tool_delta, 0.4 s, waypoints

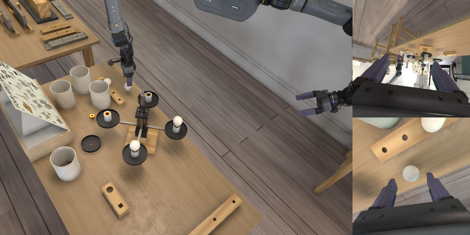R -160 1036 1096, 0 100 0, -39 0 92, 68. L 679 796 777, -76 62 20, -26 0 -97, 94. Base. Camera 1145, 10 77 63, 99 -12 0

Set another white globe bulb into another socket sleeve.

R500499554501501496500 L500501500500500500501 B500500500
